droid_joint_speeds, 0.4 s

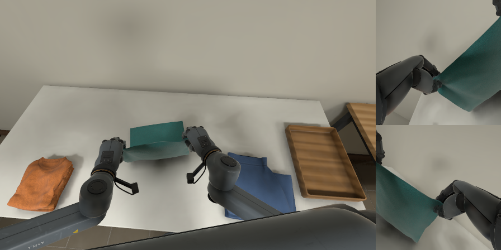R joints -16 31 -44 115 -46 -31 74, 447 -61 1073, 44 24 -87, 87 13 48, 0, tips 18 43 122, 24 58 125, 6 57 124, -13 51 121. L joints 9 66 -71 120 -47 -59 104, 446 180 1073, 48 7 -87, -87 13 -47, 0, tips 15 -45 122, 24 -55 124, 6 -56 125, -13 -50 121. Torso joints 928. Base. Head -9 56. Camera 120 -11 1670, 55 -9 -83, -16 -99 0

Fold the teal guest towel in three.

[-0.31, -0.15, 0.10, -0.15, -0.49, 0.29, 0.24, 1.00, 0.000, 0.000, 0.000, 0.000, 0.000, 0.000, 0.000, 0.000, 0.000, 0.000, 0.000, 0.000, -0.12, -0.06, -0.12, -0.12, -0.25, -0.04, 0.17, 1.00, 0.000, 0.000, 0.000, 0.000, 0.000, 0.000, 0.000, 0.000, 0.000, 0.000, 0.000, 0.000, 0.001, 0.000, 0.000, 0.000, 0.00, 0.00]
